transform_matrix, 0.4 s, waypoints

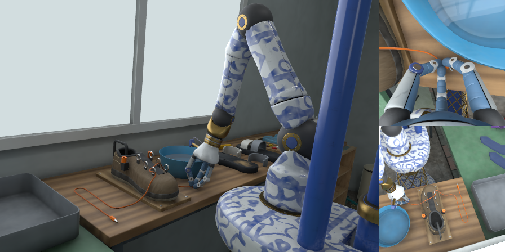R 413 -20 16, 18 24 -95, -57 -76 -30, 3, tips 0 -8 147, 9 4 147, -9 4 147. Base. Camera -271 763 431, 67 -72 -20, -71 -69 9
matrix: 0.801 -0.572 0.177 0.413 -0.598 -0.764 0.243 -0.020 -0.004 -0.300 -0.954 0.016; gripper: 0.003; thumb: 0.000 -0.008 0.147; index: 0.009 0.004 0.147; middle: -0.009 0.004 0.147
base: 0.000 0.000 0.000

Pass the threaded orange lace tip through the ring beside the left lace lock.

matrix: 0.803 -0.570 0.176 0.414 -0.596 -0.765 0.244 -0.019 -0.004 -0.301 -0.954 0.021; gripper: 0.000; thumb: 0.000 -0.002 0.143; index: 0.001 0.001 0.142; middle: 0.000 0.000 0.142
